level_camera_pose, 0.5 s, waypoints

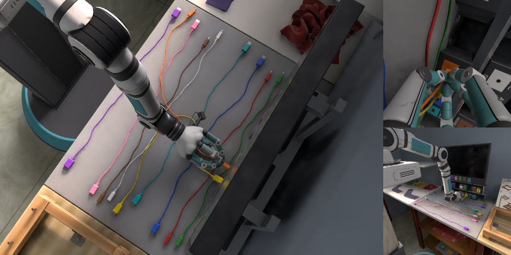R 91 1233 174, 81 30 -51, -11 -77 -63, 4, tips 0 -12 145, 9 -3 143, 6 8 144, -6 6 144, -15 -4 144. Base. Camera 1274, 1 98 22, 100 -1 0
R523808293581530449489423437004t500500500i500500500m500500500r500500500l500500500 B500500500

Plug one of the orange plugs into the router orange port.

R523808293580531449489423437000t500509495i488505492m493489492r509490492l511503493
